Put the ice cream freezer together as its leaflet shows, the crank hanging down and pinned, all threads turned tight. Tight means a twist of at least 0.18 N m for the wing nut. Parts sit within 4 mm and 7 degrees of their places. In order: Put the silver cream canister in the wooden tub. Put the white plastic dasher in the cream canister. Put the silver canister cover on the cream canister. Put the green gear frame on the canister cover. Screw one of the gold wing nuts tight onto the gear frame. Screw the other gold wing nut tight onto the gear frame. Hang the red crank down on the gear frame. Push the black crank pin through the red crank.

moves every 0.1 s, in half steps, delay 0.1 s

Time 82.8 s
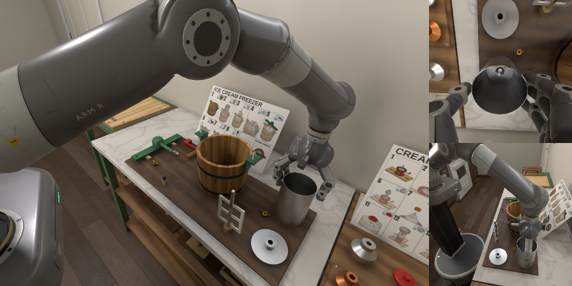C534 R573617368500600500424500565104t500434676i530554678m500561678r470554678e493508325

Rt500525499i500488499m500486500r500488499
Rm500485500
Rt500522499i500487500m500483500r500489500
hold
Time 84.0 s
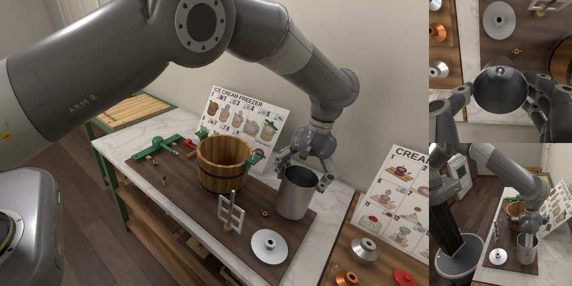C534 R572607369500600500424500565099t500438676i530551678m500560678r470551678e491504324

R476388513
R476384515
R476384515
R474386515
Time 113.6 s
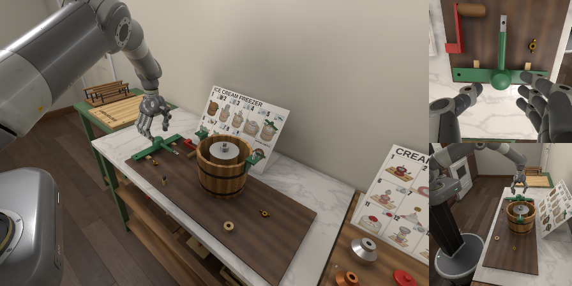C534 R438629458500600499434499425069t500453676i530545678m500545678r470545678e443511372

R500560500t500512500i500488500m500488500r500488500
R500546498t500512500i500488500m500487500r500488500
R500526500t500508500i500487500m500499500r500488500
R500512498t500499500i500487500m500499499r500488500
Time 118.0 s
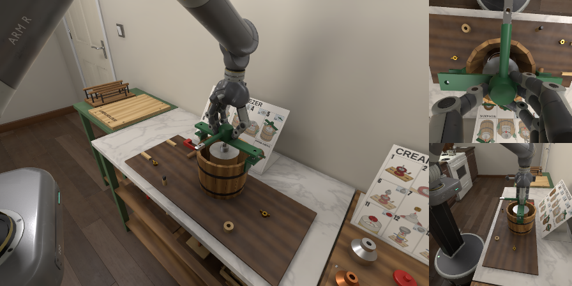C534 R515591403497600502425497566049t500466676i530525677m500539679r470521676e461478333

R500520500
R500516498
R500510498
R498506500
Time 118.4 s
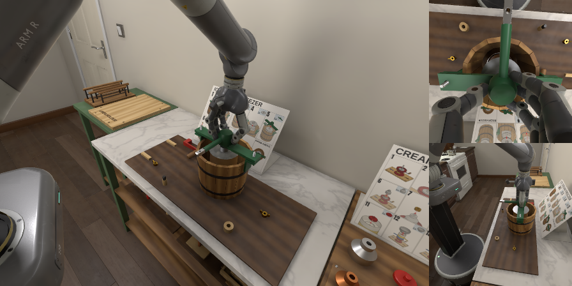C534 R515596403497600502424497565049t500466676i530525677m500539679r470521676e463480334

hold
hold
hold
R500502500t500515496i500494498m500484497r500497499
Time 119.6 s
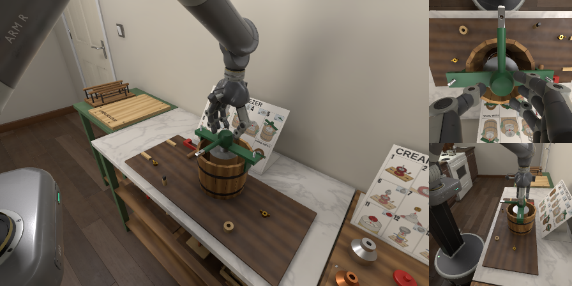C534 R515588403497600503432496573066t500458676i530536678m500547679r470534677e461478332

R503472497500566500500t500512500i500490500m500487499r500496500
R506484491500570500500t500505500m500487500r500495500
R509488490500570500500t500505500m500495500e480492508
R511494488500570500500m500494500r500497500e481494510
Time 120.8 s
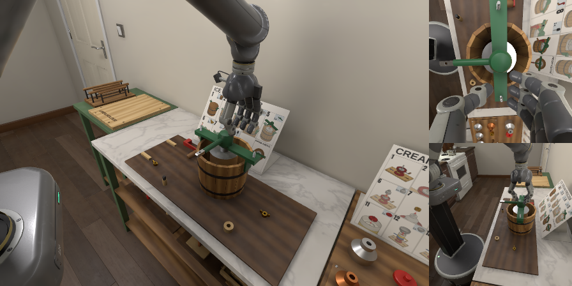C534 R523583394503600504576495565029t500473676i530525678m500526678r470525678e451474335

R519506482500570500500
R517506481500570500500
R517504481502570500500
R517504481502570500500
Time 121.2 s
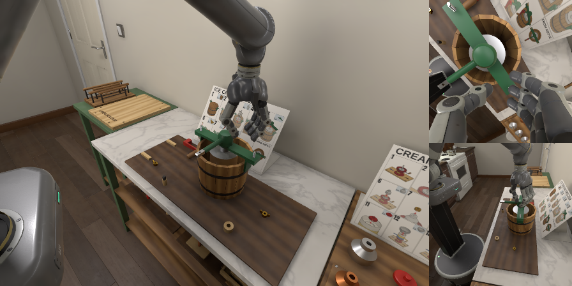C534 R528584390504600503600495509029t500473676i530525678m500526678r470525678e449475338

R517504479500570502500
R517504481501570502500e493512521
R519504482502570500500
R519504482500570500500
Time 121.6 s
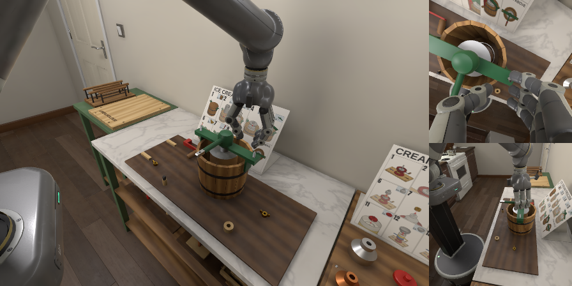C534 R531585386504600501592497462029t500473676i530525678m500526678r470525678e449477341

R519504482500570500500
R517504481502570500500
R517504481502570500500
R517504481500568502500
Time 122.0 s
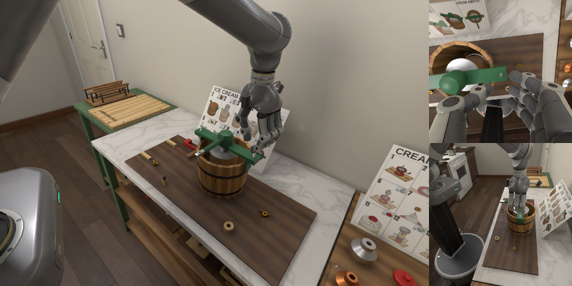C534 R535586382504600500558498419029t500473676i530525678m500526678r470525678e448479345

R519504482500568502500
R519506482502570500500
R519506480502570500500
R519514480501570502500
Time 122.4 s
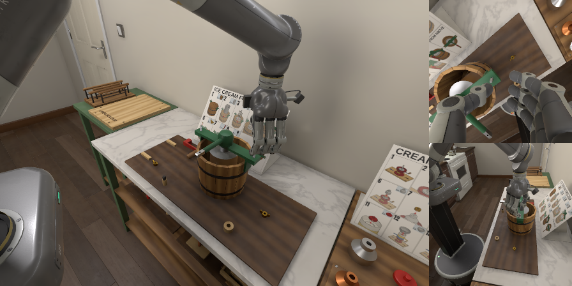C534 R539587378502600499508499400029t500473676i530525678m500526678r470525678e449483349

R521530478501568502500
R525560473501566502500
R527584471500558500500
R525604473500540500500
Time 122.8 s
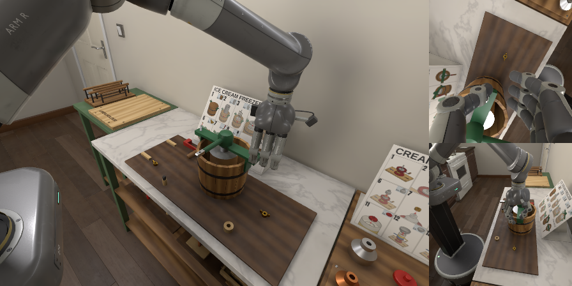C534 R544597372500600500457500410030t500473676i530525678m500526678r470525678e453491354

R522612476500522500500
R520614478500510498500
R517610481
R512598484
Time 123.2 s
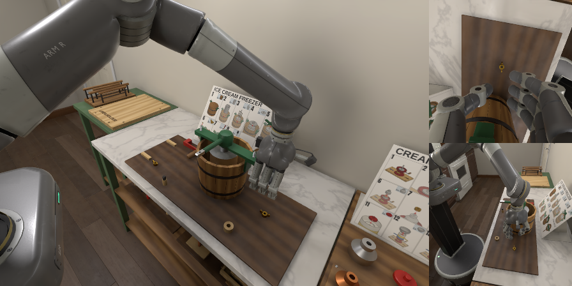C534 R549622367499600499443499418030t500473676i530525678m500526678r470525678e461504359

R509580488
R508552492
R505530495
R500514498
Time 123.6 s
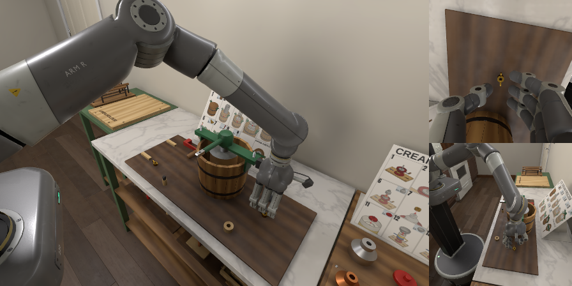C534 R551637365499600499443499418030t500473676i530525678m500526678r470525678e468514360

R500504500
hold
hold
R500510500
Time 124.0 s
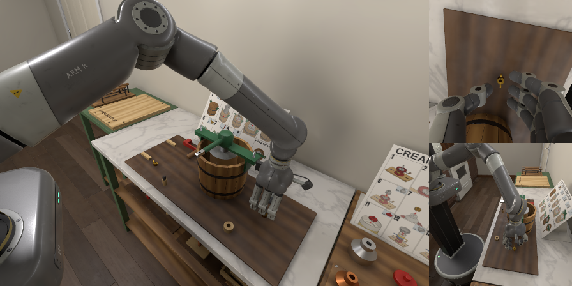C534 R551638365500600500443500418030t500473676i530525678m500526678r470525678e468515360

R498522500t500501500i500499500
R498536500t500503499i500498499m500498499r500498499
R500542500t500501500i500498500m500498500r500498500e508532508
R500534500t500503500
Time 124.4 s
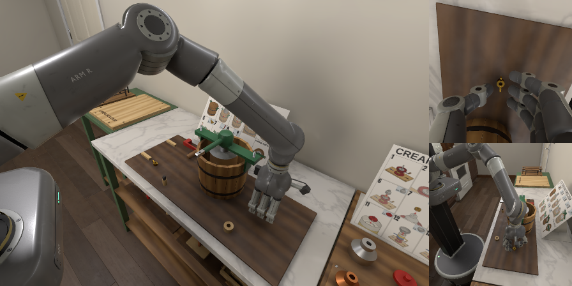C534 R551645365500600500443500418027t500474676i530524678m500525678r470524678e470520361

R500520500i500497500m500498500r500498500
R500508500t500505500i500495500m500490500r500495500
R500504500t500505500i500495500m500495500
R500502500t500505500i500495500m500495500r500496500
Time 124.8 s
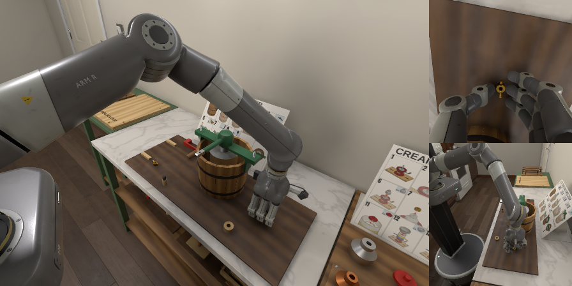C534 R551648365500600500443500418017t500478676i530520678m500518678r470520678e470522362

Rt500505500i500495500m500496500r500495500
Rt500499500m500499500
Rt500502499i500500499m500498499r500500499
Rt500504498i500500499r500501499
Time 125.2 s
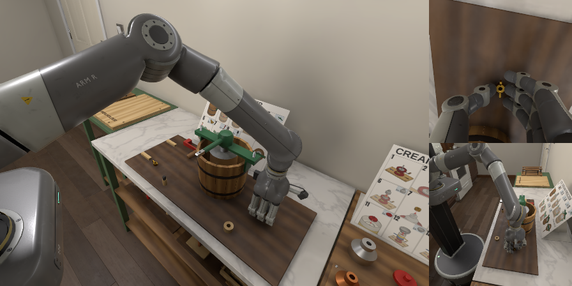C534 R551648365500600500443500418015t500479676i530515678m500518679r470516678e470522362

hold
R500498500t500505498i500499500m500497499r500499500
R500484500t500504499m500496499
R500462500
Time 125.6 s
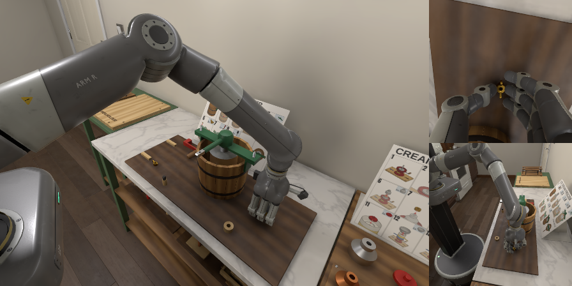C534 R551648365500600500443500418014t500481675i530515677m500519678r470517677e470522362

R498432501
R495408505
R494390509m500495498
R493382511500498502500
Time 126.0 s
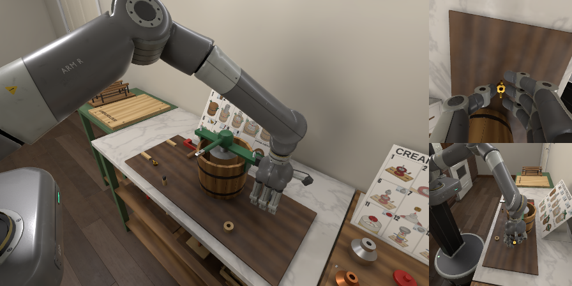C534 R550631366501600500443500418014t500481675i530515677m500519678r470516677e466513361

R491378510500490502500
R491380512500480502500
R491388514500462502500
R488402518500444502500
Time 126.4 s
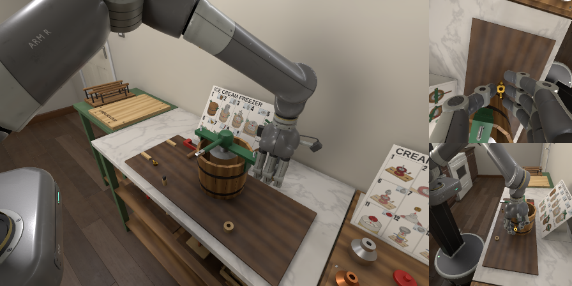C534 R548602369500600500458501409014t500481675i530515677m500519678r470516677e457495355

R488432518500434502500
R490460516500428502500
R490480516500426500500
R491490514500428500500
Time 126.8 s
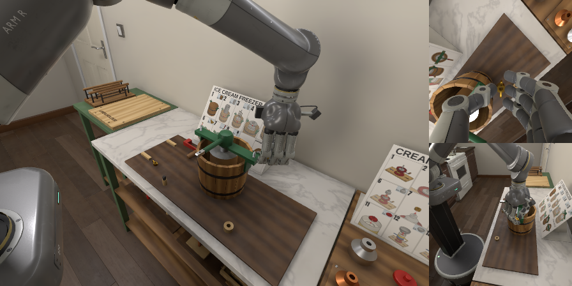C534 R545591372500600500511500401014t500481675i530515677m500519678r470516677e456487348

R489492514500430502500
R491492512500428500500
R491494512500428500500
R491492514500430500500
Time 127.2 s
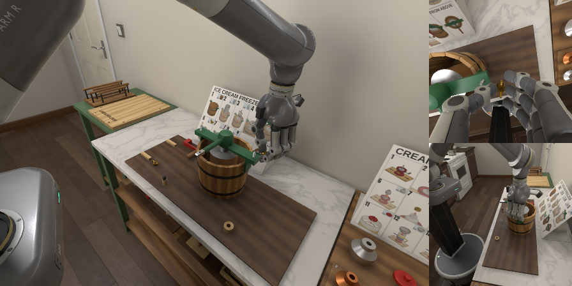C534 R543590375500600500557500418014t500481675i530515677m500519678r470516677e457484345

R491492514500430500500
R489492514500428500500
R489492512500428500500
R491492512500428502500
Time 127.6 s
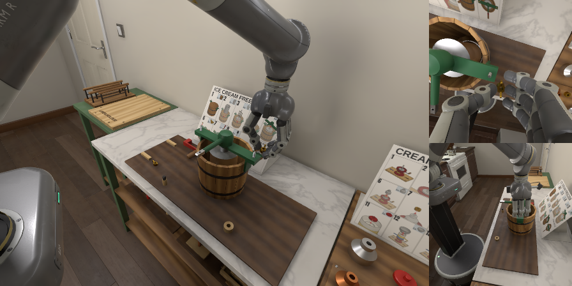C534 R541588378500600500594500467014t500481675i530515677m500519678r470516677e458481340

R491492512500428502500
R491492512500428500500
R489492514500428500500e500494492
R491492514500430500500
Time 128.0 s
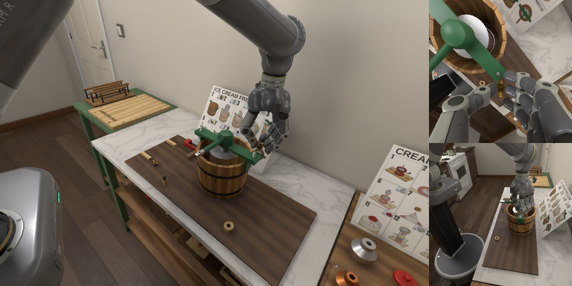C534 R539586381500600500597500522014t500481675i530515677m500519678r470516677e459479337

R493494513500440500500
R494494509500452500500
R495496505502466500500
R497498503500480500500
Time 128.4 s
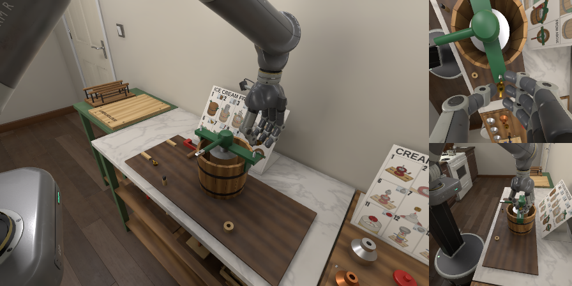C534 R537585384500600500583500556014t500481675i530515677m500519678r470516677e460479335

R500500502500490502500
hold
hold
hold
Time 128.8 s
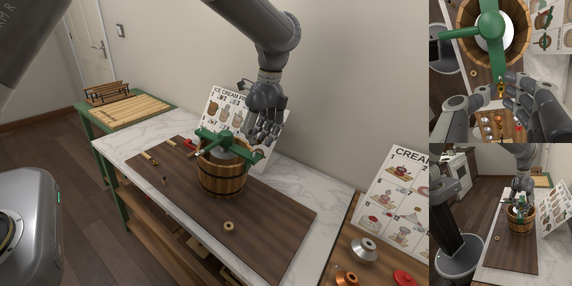C534 R537585384500600500579500561014t500481675i530515677m500519678r470516677e460479335

R498514500
R498530500
R500536498500500498500
R500532498
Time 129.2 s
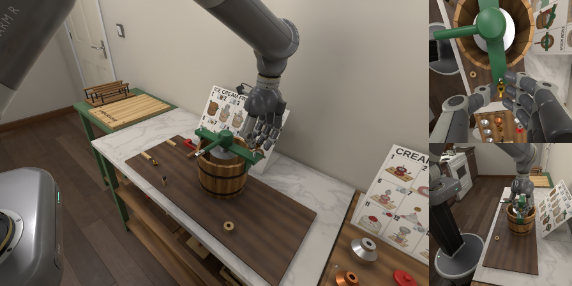C534 R537591384500600500579500561014t500481675i530515677m500519678r470516677e461480335

R498524500
R500516500
hold
hold
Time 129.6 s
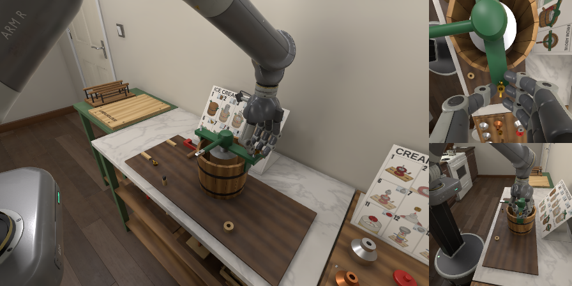C534 R537594384500600500579500561014t500481675i530515677m500519678r470516677e462481336

hold
R500506500
R500512500
R500514500
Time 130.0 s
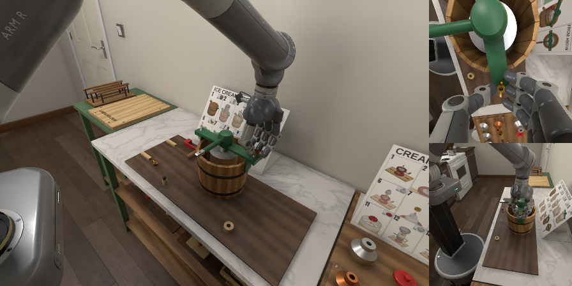C534 R537595384500600500579500561014t500481675i530515677m500519678r470516677e462481336

R500512500t500502500
Rt500501500m500499500
R500502498t500499500i500501500m500501500r500501500
Rt500498500i500503500m500503500r500503500
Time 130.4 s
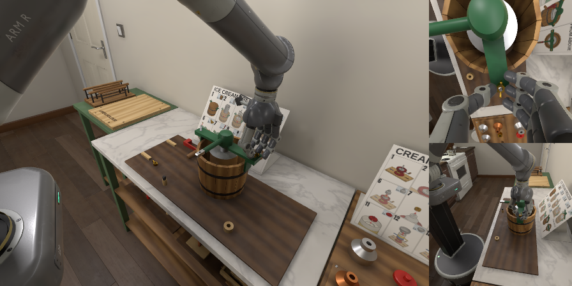C534 R537597384500600500579500561015t500481676i530515677m500519678r470516677e463482337

R499502504t500500499i500501500m500500499r500501500
R500502525t500499500i500501500m500501500r500501500
R502500546t500494500i500507500m500506500r500506500
R513500550t500487500i500513501m500511501r500512501
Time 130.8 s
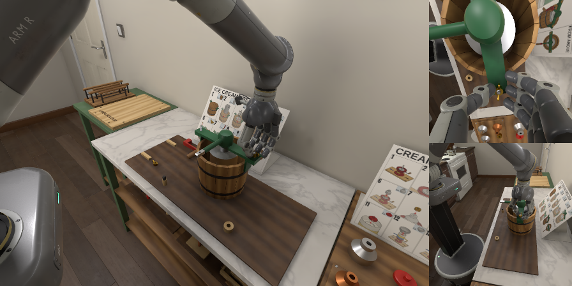C534 R537598387500600500579500561020t500477676i530517677m500520678r470518677e463483338

R525500543t500488499i500512501m500509500r500511501
R535500527t500490499
R543500510r500503500
R543500490t500499499r500502500
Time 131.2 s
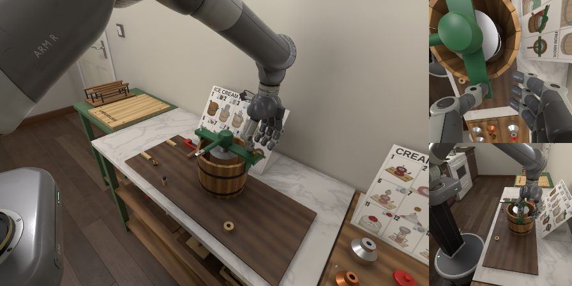C534 R543598395500600500579500561045t500462676i530529678m500530678r470529678e467490343

R540500470t500502499i500501500
R527500453t500502500
R508500448500498500500t500501501
R484500453
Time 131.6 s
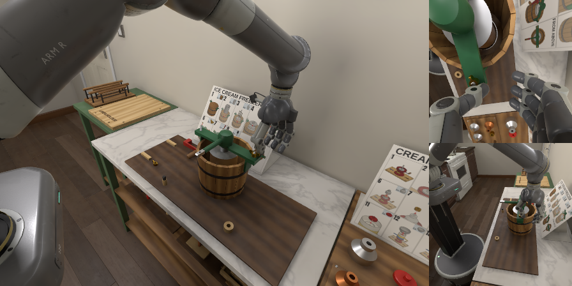C534 R549597389500600500579500561041t500466675i530530678m500530678r470530678e471492341

R467500466
R457500484
R454500502t500499501
R460500522
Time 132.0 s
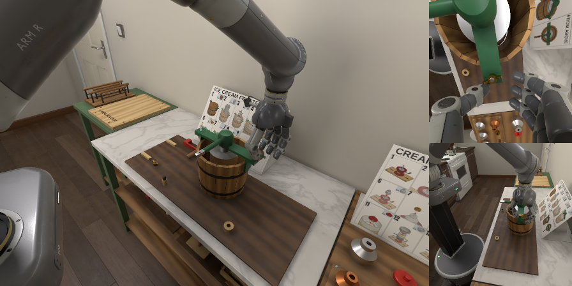C534 R542598383500600500579500561040t500467675i530530678m500530678r470530678e467485337

R471500536
R490498545
R508500545t500502500
R524502536
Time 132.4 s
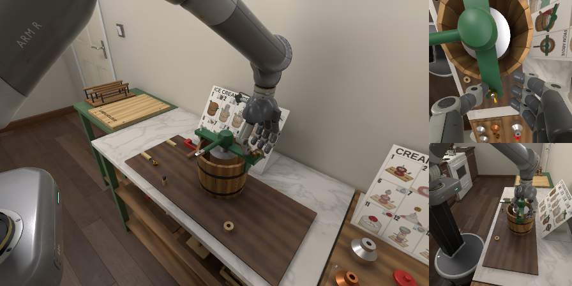C534 R538597391500600500579500561042t500465676i530530678m500530678r470530678e464485339

R538500523t500503500
R544500504t500504500
R544500486t500504499
R534500469t500504499
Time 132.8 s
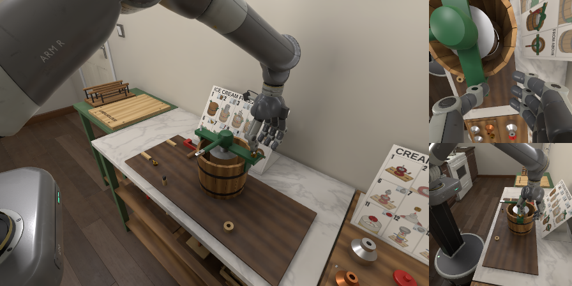C534 R547598394500600500579500561040t500466676i530530678m500530678r470530678e470493342

R520500459
R500500455
R483500457
R466500470t500498500
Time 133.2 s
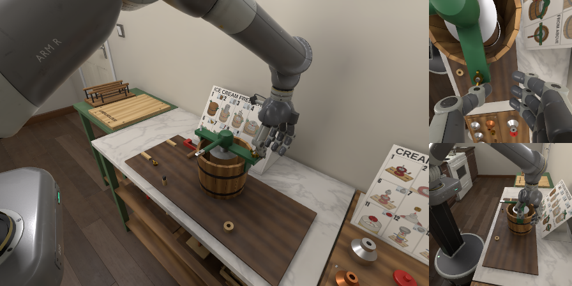C534 R548598386500600500579500561036t500471675i530530678m500530678r470530678e471491339

R456500486t500497501
R455500506t500496501
R460498523t500496501
R473500537t500496501
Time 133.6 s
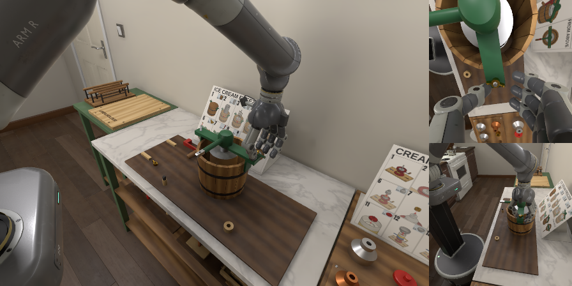C534 R540598384500600500579500561038t500469676i530530678m500530678r470530678e466484337

R492500545t500497500
R512500544
R527500535
R539500519t500502499
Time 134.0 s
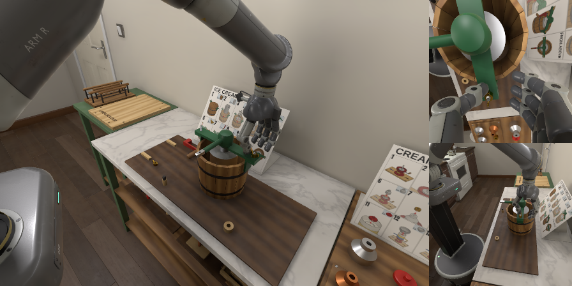C534 R539597393500600500579500561043t500464676i530530678m500530678r470530678e465487341

R545500502t500503499
R543500483t500504499
R534500467t500505499e512504493
R517500455
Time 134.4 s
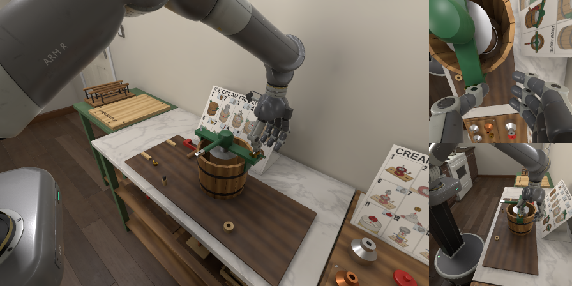C534 R548598393500600500579500561041t500466676i530530678m500530678r470531678e471493342

R500500455t500502500
R497500470
Rt500498501
hold
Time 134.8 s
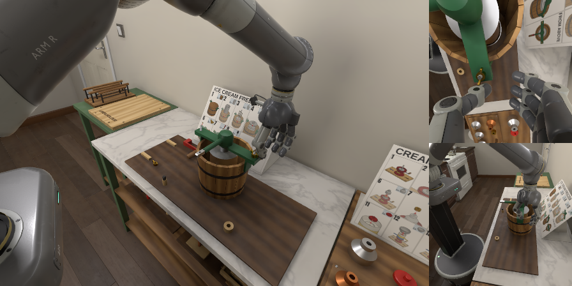C534 R549597385500600500579500561037t500470675i530530678m500531678r470531678e470490339

Rt500497501
R495500497t500497501
R482500488
R467500482t500496501
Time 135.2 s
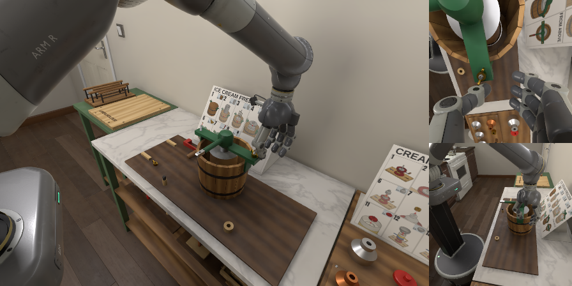C534 R547598384500600500579500561038t500469676i530530678m500531678r470531678e469488338

R457500490
R455500506
R463500526t500497501
R476500533t500499500i500495500m500496500r500496500
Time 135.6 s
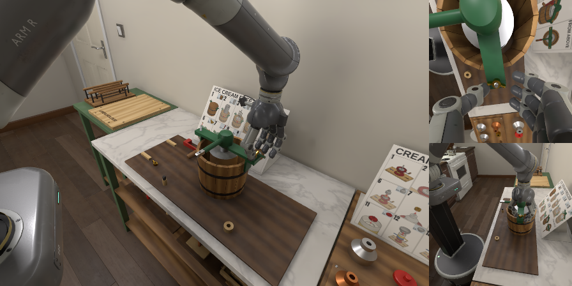C534 R538598385500600500579500561042t500465677i530530678m500531678r470531678e464484338

R488500506t500501499i500489500m500489500r500489500
R497502477t500508498i500498499m500498499r500498499
R502500474t500517496i500496498m500495498r500496498
R502500490500504500500t500524493i500493497m500493497r500493497
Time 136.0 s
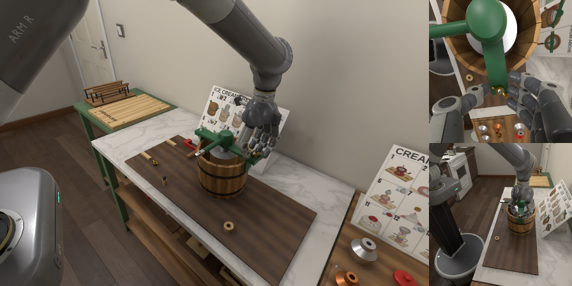C534 R537598384500600500579500561029t500472675i530524677m500524677r470525677e463482337

R500502500500528500500t500500501i500498501m500499501r500499501
R500500500500552500500t500494503i500499502m500504502r500499502
R500498500500566500500i500500502r500499502
R500500500500574500500t500504499i500499499m500498499r500499499
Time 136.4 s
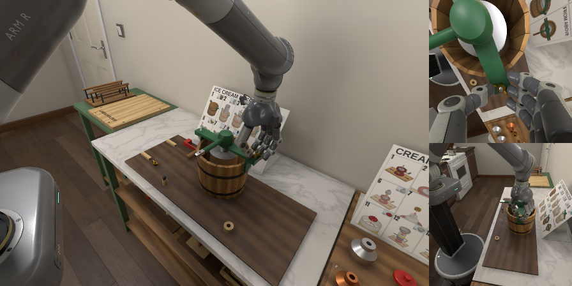C534 R537598384500600500593500538026t500475675i530521678m500524678r470522678e462482338

R500502500500576500500t500514495i500495497m500491497r500495498
R500500500500574500500t500522491i500491496m500487496r500492496
R500500500500574500500t500517493r500493498
R500500500500576500500t500511496i500494499m500491498r500495499
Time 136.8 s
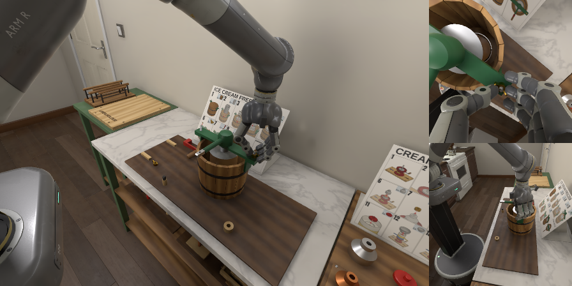C534 R537598384500600500598500480009t500486671i530514675m500519676r470515675e459484343

R502500500500576500500t500504500i500498501
R504500501500574500500t500502501i500500501r500500501
R502502499500574500500t500500501i500501501m500495499r500501501
R502502500500574500500t500499502i500502502m500496500r500502502
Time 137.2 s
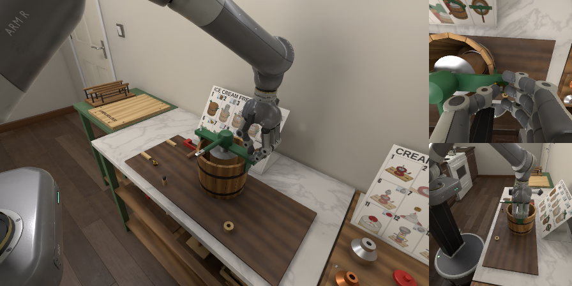C534 R537597384500600500571500429008t500487672i530511675m500518677r470513675e456486347

R502504500498572500500t500497502i500503502m500497500r500503502e481518528
R502504499498568500500t500496502i500503501m500498499r500503501
R500504500500558500500t500496502i500503501r500503501
R502504500500548500500t500496502m500499500
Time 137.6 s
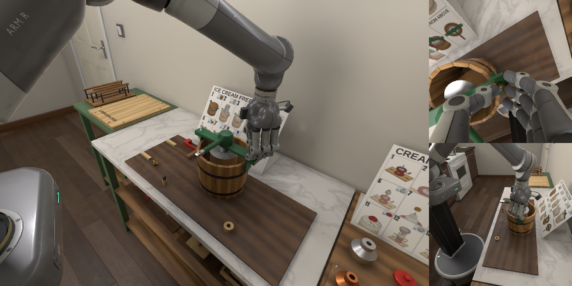C534 R537597384500600500525500403010t500485674i530515677m500518678r470516677e452488352

R502504499498538500500t500496502
R502506500498528500500i500501500m500499500r500501500
R502506500500516500500i500501500r500501500
Ri500501500r500501500
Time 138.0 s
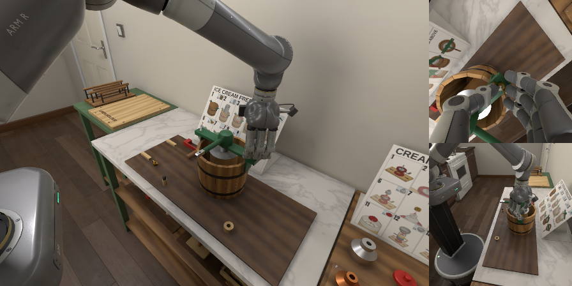C534 R537597384500600500500500400013t500484674i530516678m500520678r470518678e450490355

hold
Ri500501500
R502500500500500500500t500496501r500501500
hold
